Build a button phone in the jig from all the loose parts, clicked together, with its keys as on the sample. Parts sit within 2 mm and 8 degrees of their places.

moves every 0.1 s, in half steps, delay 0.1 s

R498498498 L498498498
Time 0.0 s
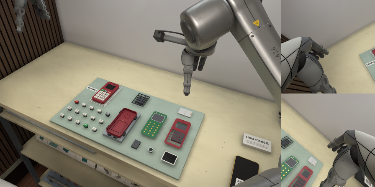C540 R536590379499600498530503595104t509490633i525612635m507613635r489613631e581585301 L414577431500600500472500404104t509510633i525388635m507387635r489387631e336580391

Ri499500500m500498500
Ri497500500m499479498r500489501
Ri494500500m498453484r499455493
Ri493500499m500442458r499437468
Rm501458454r500446443
Rm502482467r501475449
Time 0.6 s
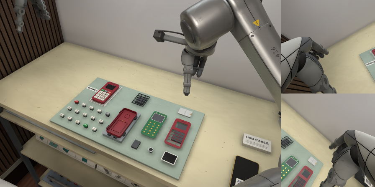C540 R536590379499600497530503595077t509490633i518612634m505556607r488556612e581585301 L414577431500600500472500404104t509510633i525388635m507387635r489387631e336580391

Rr501494476
Rm500499493r501499493
Rm500500495r501501497
hold
hold
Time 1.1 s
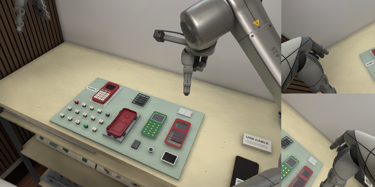C540 R536590379499600497530503595073t509490633i517612634m506547581r489543572e581585301 L414577431500600500472500404104t509510633i525388635m507387635r489387631e336580391

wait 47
R502508502t500504501i499496502
R503520505500502500500i499493502
R504526509t501506500
R505528513i500494500
R505532515500502500500t500504500i500496500
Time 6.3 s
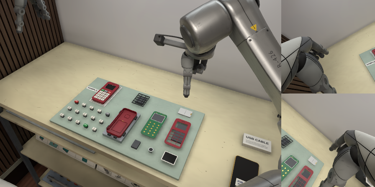C540 R537593381499600497530503595066t509494634i516606636m507547581r490544571e581587301 L414577431500600500472500404104t509510633i525388635m507387635r489387631e336580391

R505534513500504500500t501505500i500497500
R505536513t501506500i500496500
R505538515502502500500t501506500i500494500
R504538517502504500500t501505500i500494499
R507538516t501505500i500496500
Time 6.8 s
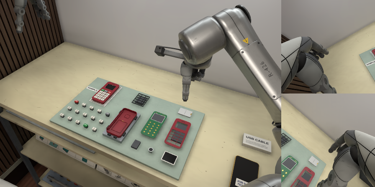C540 R539604385499600497532503595054t511503634i516599636m507547581r490544571e582592301 L414577431500600500472500404104t509510633i525388635m507387635r489387631e336580391

R507538516500502498500t501505498i500496497
R509538514500502498500t501506496i500494495
R507534514500502500500t501505495
R505530513502502500500t501505494i500495494
R506526510502502500500t501504495i500496495
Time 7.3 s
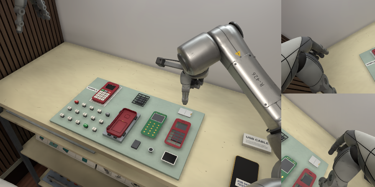C540 R541614390499600497535503594040t513511630i516589631m507547581r490544571e582597302 L414577431500600500472500404104t509510633i525388635m507387635r489387631e336580391

R505520505500502500500t501505495i500496495
R502510502t501504496i500495496
R500502500
Rt500502498
Rt500502499
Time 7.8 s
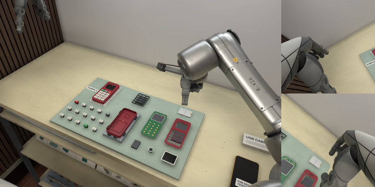C540 R542619392499600497536503593030t514518623i516582624m507547581r490544571e582599302 L414577431500600500472500404104t509510633i525388635m507387635r489387631e336580391

Rt499500503i500497500m500500499
Rt500505502i501493499m500500497r500500498
R498496498t499500500i500499500m500500499r499500500
Rt500501498i499503500m500500501
R499496496r500500501
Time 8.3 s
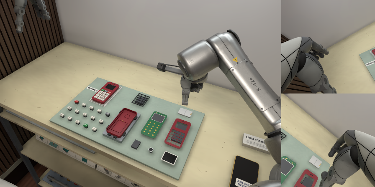C540 R542619392499600497536503593024t515521624i517577623m507547579r490544570e582599302 L414577431500600500472500404104t509510633i525388635m507387635r489387631e336580391

Ri500502500
R498498498
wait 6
Rt500499500i500501501
Rt499495505i499507507
Rt497485511i499518512
Rt495476511i500525510
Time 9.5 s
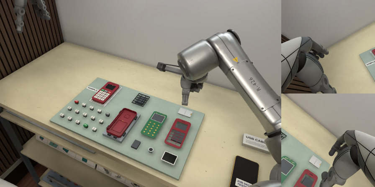C540 R542619392499600497536503593030t514519623i516583626m507547580r489544571e582599302 L414577431500600500472500404104t509510633i525388635m507387635r489387631e336580391

Rt496476505i501519504
Ri501512499
hold
Rt500497499
hold
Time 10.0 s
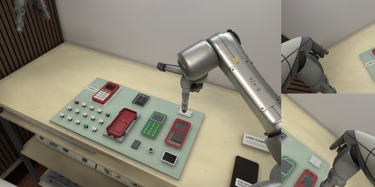C540 R542619392499600497536503593072t509491633i516612634m507547580r489544571e582599302 L414577431500600500472500404104t509510633i525388635m507387635r489387631e336580391

R498500500500504500500t500501500i500499500
R500502502500512500500
R502504502500518500500t500503501i500498501
R501506504500522498500i500498501
R501508504500524498500t501503500i500497501
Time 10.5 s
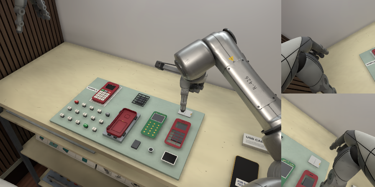C540 R542620393499600497545503589071t509492633i516611635m507547580r489544571e582598304 L414577431500600500472500404104t509510633i525388635m507387635r489387631e336580391

R501508504500526500500t500502500
R501508504500528500500t501502500i500497500
R503510507500530498500t500505501i500495501m500500499
R502508509500532498500t500501500i500499500m501500500e487490528
R502508509500534500500t500502500i500498500m501500500e486478527
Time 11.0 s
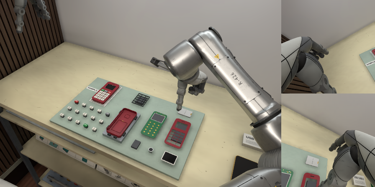C540 R543623395498600498567503574063t510497634i516605636m507547580r489544571e579598310 L414577431500600500472500404104t509510633i525388635m507387635r489387631e336580391

R501510506500536500500t500510501i500490501m500500498r500500498e483472529
R503510507500536498500t500501500i500499500m499500500r500499500e484468527
R502508509500536498500t500501500i500500499r500500501e481464529
R502508509500538500500t500506500i500495500m500500499r500500499e476462532
R502510509500538500500t500498499i500502499m500500501r500500501e474464533
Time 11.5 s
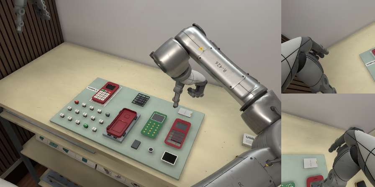C540 R544626397498600499588503547058t510500634i516601636m506547580r489543571e575590317 L414577431500600500472500404104t509510633i525388635m507387635r489387631e336579391

R502512509500538500500t500500499i500500499e474468533
R502510509500536500500t500498500i500501500m500500501r500500501e472468533
R502510511500536500500t500511501i500488501m500500498r500500498e470470534
R504510511500536500500t501503500i500497500m501500500r500500499e470474534
R504510509500536500500t500503500i500497500m500500501e470480534
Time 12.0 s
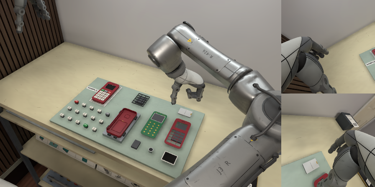C540 R545629400497600500599503512048t511506635i516594636m507547579r490543570e568580324 L414577431500600500472500404104t509510633i525388635m507387635r489387631e336580391

R505510507500534498500t500512499i501488499m500500498r500501498e470486532
R503510507500532498500t500500499i500500499m499500500r500500501e471488530
R501508504500532500500t500499500i499500500e473488529
R501506506500530500500t499495500i499506500m500500502e473490527
R503506507500526500500t500501500i499500500e473490527
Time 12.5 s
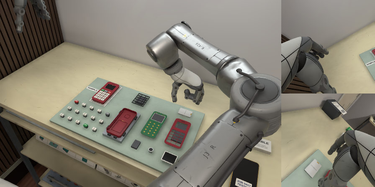C540 R546632403498600500598502480045t512508634i516592635m506547580r490543571e561575332 L414577431500600500472500404104t509510633i525388635m507387635r489387631e336580391

R503506505500524500500i500499500e474490523
R502506502500524500500t500501500i500498500e475490521
R502504502500520500500t500499500e477490519
R502502502500514500500t500506500i501493500m500500499r500500499
Rt500499500i500499500m501500500r499500500
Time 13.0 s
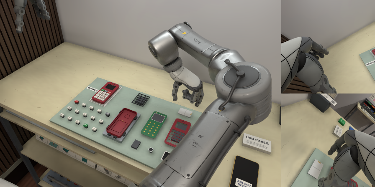C540 R547634404498600501591502459043t512509634i516590635m507547580r490543571e555572337 L414577431500600500472500404104t509510633i525388635m507387635r489387631e336580391

R503500497500502500500t500502500m501500500
Ri500503500m500500501r500500501
Rt500501500m499500500
R498498498
R498500498t500499500e493498505
R500508498t500501500i500498500
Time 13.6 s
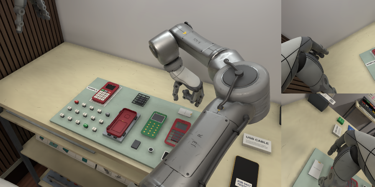C540 R547635404498600501591502458040t512512634i516590636m506547580r489543572e554572337 L414577431500600500472500404104t509510633i525388635m507387635r489387631e336579390

R502518498500502500500t500505500i500493500m500500498r500500498e492502508
R502526498500504500500t500501500i500499500m501500500r500500499e490500510
R503528497500504500500t500502500i500497500e490500510
R505530497500504500500t500499500i500503500m500500501r500500501
R504530499502504500500t500499500i500501500
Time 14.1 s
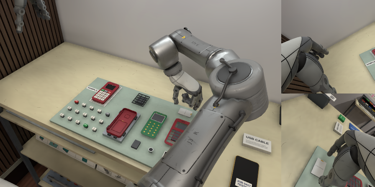C540 R547640404498600501590502456037t513514634i516586636m507547580r489543571e552571338 L414577431500600500472500404104t509510633i525388635m507387635r489387631e336580391

R504528499502504500500t500499500
R505524497t500501500
R503514497t500501500
hold
hold
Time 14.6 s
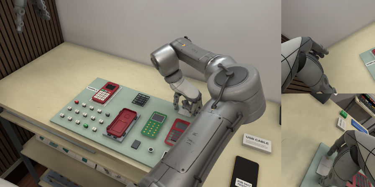C540 R548647405498600501588502453037t513514634i516587636m507547580r489543571e553575340 L414577431500600500472500404104t509510633i525388635m507387635r489387631e336580391

R498500498
hold
R500500500
hold
hold
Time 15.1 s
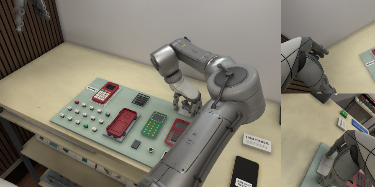C540 R548648405498600501588502453037t513514634i516587636m507547580r489543571e553575340 L414577431500600500472500404104t509510633i525388635m507387635r489387631e336580391

hold
R499500496
Ri500498500
R499500496t501503500i500495500
hold
Ri500495500
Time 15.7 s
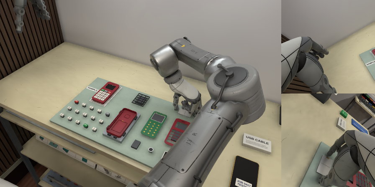C540 R548648404498600501588502453035t513515634i516586636m507547580r489543571e553575340 L414577431500600500472500404104t509510633i525388635m507387635r489387631e336580391

Rt501502500i500495500
Rt501502500i500495500
Rt501503500i500494500
Rt501503500
Rt501503500i500494500
Rt500503500i500493499
Rt500504500
Rt500501500i500497499
Rt500505499i501493499m500500499r500500499
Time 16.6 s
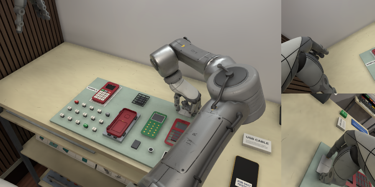C540 R548648404498600501588502453027t514521634i516581635m507547580r489543571e553575340 L414577431500600500472500404104t509510633i525388635m507387635r489387631e336580391

Rt500507499i501491499m500500496r500500497
Rt500506499
Rt500506499m500500497r500500497
Rt500506499m500500497r500500497
Rt500506499m500500497r500500497
Rt500505499m500500497r500500497
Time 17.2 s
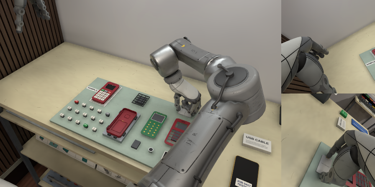C540 R548648404498600501588502453024t514523634i516579635m507547575r489543567e553575340 L414577431500600500472500404104t509510633i525388635m507387635r489387631e336580391

R500500498
R500492498t500505500m500501498r500501498
R500484498
R500480498t500505500i501493499m500501498r500501499
R498478498t500506499i501494499m500500498r500501498
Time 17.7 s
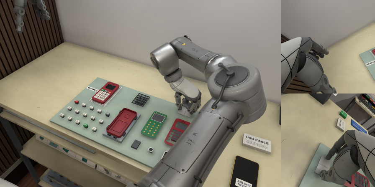C540 R548646404498600501588502453017t515527634i517572635m507548571r489544564e553574339 L414577431500600500472500404104t509510633i525388635m507387635r489387631e336580391

R498478498t499498501i499503501m500499509r500499508e489486504
R498482498t500500501i499501501
R500488498t500501501i499500501
R500494498t501505500i500496500
Rt501506500i500496500
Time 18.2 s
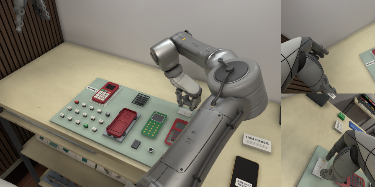C540 R548642404498600501588502453012t515530634i517571635m507547580r489543571e552571339 L414577431500600500472500404104t509510633i525388635m507387635r489387631e336580391

Rt501505500i500496500
Rt501504500i500496500
Rt500504500i500495500
Rt501504500i501495500
R501500496t501504500i501495500
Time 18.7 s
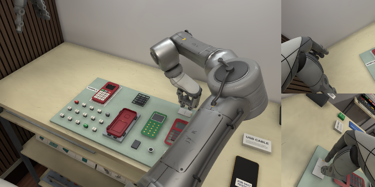C540 R548642404498600501588502453002t516537634i517564635m507547580r489543571e552571339 L414577431500600500472500404104t509510633i525388635m507387635r489387631e336580391

Rt501504500i501495500
Rt501504500i500495500
Rt500504500i500495500
Rt500504500i500496500
R500500498t499496500i499505500
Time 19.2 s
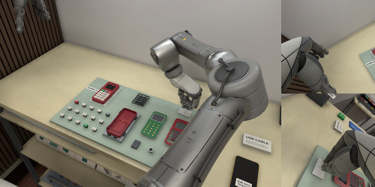C540 R548642404498600501588502453000t517543634i518558636m507547580r489543571e552571339 L414577431500600500472500404104t509510633i525388635m507387635r489387631e336580391

R500502500t499492500i499509500
R500504500t498489499i498515500
R500506500t498488500i499513499
R500506498t498488500i499512499
R500504498t498488500i500511499
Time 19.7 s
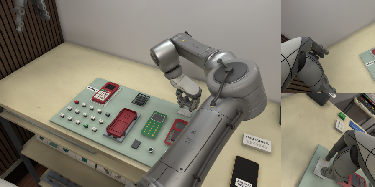C540 R548643405498600501588502453012t515531634i516571636m507547580r489543571e552571339 L414577431500600500472500404104t509510633i525388635m507387635r489387631e336580391

R500504498t498489500i500511500
R500504498t498489500i500511500
R500504498t499492500i500508500
R500504498
R498504498
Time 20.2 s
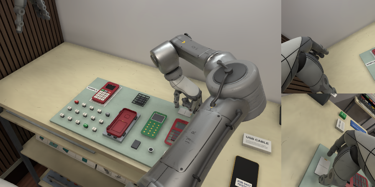C540 R548645405498600501588502453036t513515634i516587635m507547580r489543571e552572339 L414577431500600500472500404104t509510633i525388635m507387635r489387631e336580391

R499506496
R501508496
R502510498
R500510498
R498508498
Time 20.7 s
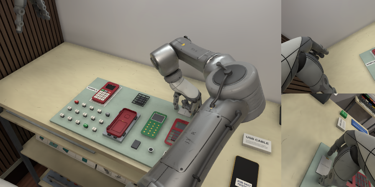C540 R548647405498600501588502453037t513514634i516588635m507547580r489543571e552574340 L414577431500600500472500404104t509510633i525388635m507387635r489387631e336580391

R498506500
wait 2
Ri500499500
Rt500499500
R500504498
R500502498
Rt500502500i500496500
Ri500495500
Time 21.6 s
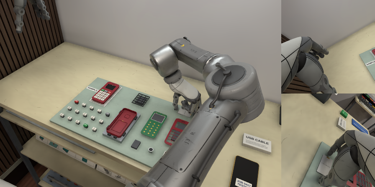C540 R548648405498600501588502453037t513514634i516588635m507547580r489543571e552574340 L414577431500600500472500404104t509510633i525388635m507387635r489387631e336580391

hold
Ri500495500
Ri500495500
hold
Rt500498500
Ri501495500
hold
R498502498
Ri501495500
R498502498500500502500i500495500
hold
Rt500501500i500498500
R498502498t500504500i500496500m500500498r500500498
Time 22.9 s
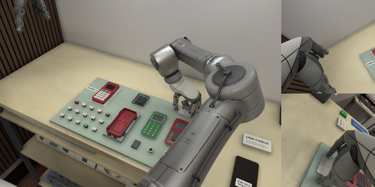C540 R548648405498600501588502453037t512513634i516586636m507547580r489543571e552574340 L414577431500600500472500404104t509510633i525388635m507387635r489387631e336580391

Rt500504500m500500496r500500497
Rt500503500i501495500r500500497
Rt500502500m500500497r500500497
Ri501494499m500500498r500501497
Rt500502499m500500498
hold
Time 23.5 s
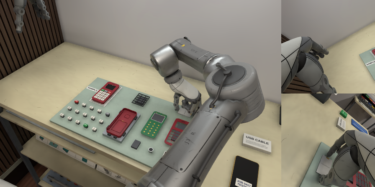C540 R548648404498600501588502453033t513516634i517583635m507547575r489544566e552574340 L414577431500600500472500404104t509510633i525388635m507387635r489387631e336580391

Rt500503500i500496500
Rt500502500
Rt500502500i500496500
Rt500502500i500495500
Rt500502500
R498498498t500502500
R498494498t500503500i500494499
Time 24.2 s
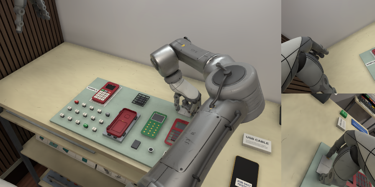C540 R548648405498600501588502453028t513519634i516580635m507547574r489544566e552574340 L414577431500600500472500404104t509510633i525388635m507387635r489387631e336580391

R498488498t500504500
R498486498t500504500
R498486498i500497500
R498486498t500502500
R498488498i500501501m500500506r500499506
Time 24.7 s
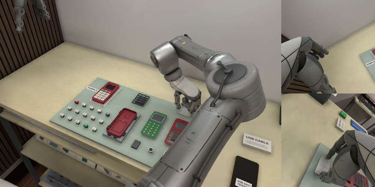C540 R548645405498600501588503453021t514523634i517574635m507547574r489544566e552573340 L414577431500600500472500404104t509510633i525388635m507387635r489387631e336580391

Rt501504501i500498501
Rt501504500
Rt501505500i500495500r500500501
Rt501505500i500494500
Ri500494500
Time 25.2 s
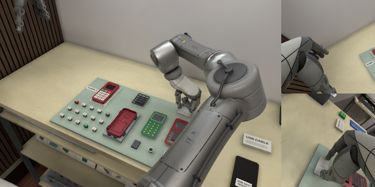C540 R548644405498600501588503453014t515529634i517571636m507547580r489543572e552572339 L414577431500600500472500404104t509510633i525388635m507387635r489387631e336580391

Rt501504500i500494500
Rt501504500i501494500
Rt501504500i501494500
Rt501504500i501494500
Rt500504500i500494500
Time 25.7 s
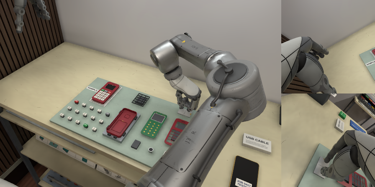C540 R548644405498600501588503453003t516535634i518562636m507547580r489543571e552572339 L414577431500600500472500404104t509510633i525388635m507387635r489387631e336580391

Rt500504500i500494499
Rt500504500i500495499
Ri500499500
Rt499493502i499512503
Rt496475503i498526504
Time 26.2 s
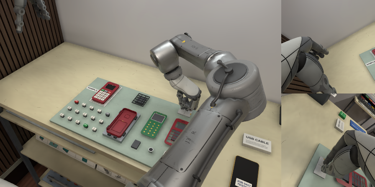C540 R548644405498600501588503453000t517540634i518557636m507547580r489543571e552572339 L414577431500600500472500404104t509510633i525388635m507387635r489387631e336580391

Rt494463501i499547500
Rt494461497i500544496
Ri500530495
Rt498485497i500514497
hold
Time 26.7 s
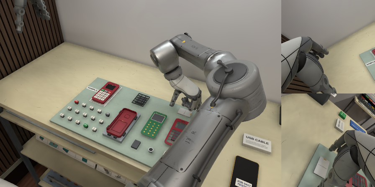C540 R548644405498600501588503453066t509495634i516607636m507547580r489543571e552572339 L414577431500600500472500404104t509510633i525388635m507387635r489387631e336580391

hold
Rt501504500i500495501
R501500496t501508500i500491501
Rt502510500i500488501
Rt502510500i500489500
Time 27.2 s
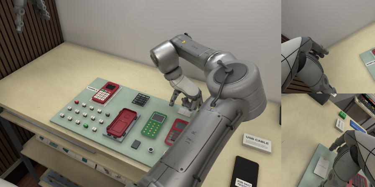C540 R548644404498600501588503453063t510497634i516604635m507547580r489543571e552572339 L414577431500600500472500404104t509510633i525388635m507387635r489387631e336580391

Rt502510499i500490497
Rt502511496i500490494
Rt503511493i500493495
Rt502505495i500495495
Rt501503495i500495495
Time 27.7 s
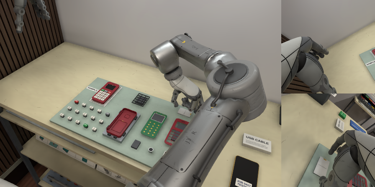C540 R548644404498600501588503453037t513515628i517588629m507547580r489543571e552572339 L414577431500600500472500404104t509510633i525388635m507387635r489387631e336580391

Rt500502499i500499500
Rt500505500i500496500m500500498r500500498
Rt500500499i500499498m500500501r499500500
Rt499500500i500500499m500500501r500500501
Rt500503499i500498499m500500499r500500499
Rt500501498i499500499m499500500r501500500
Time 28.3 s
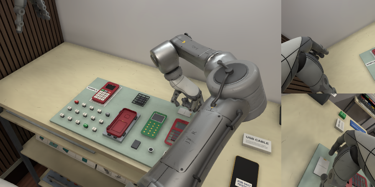C540 R548644404498600501588503453033t514516626i516585626m507547580r489543571e552572339 L414577431500600500472500404104t509510633i525388635m507387635r489387631e336580391

R500500498t500501500i500498499m500500499
R500502498t500503500i501496499m500500498r500501498
Rt500499499i500501500m500500501r500500501
R500502498
Rm500500502
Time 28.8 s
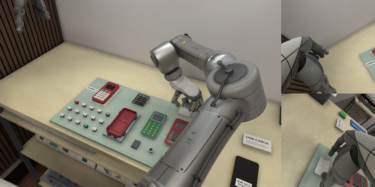C540 R548645404498600501588503453029t514519624i517582625m506547579r490544570e552573339 L414577431500600500472500404104t509510633i525388635m507387635r489387631e336580391

R500502498
R500502498
R500502498
R500502498
R500502498
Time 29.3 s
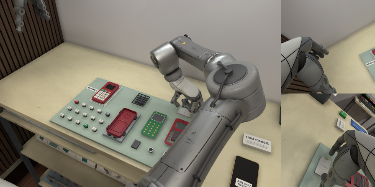C540 R548646405498600501588503453032t514517624i516584625m507547580r490543572e552573340 L414577431500600500472500404104t509510633i525388635m507387635r489387631e336580391

hold
R498500498
R498504498
R499506496e494502507
R501508496
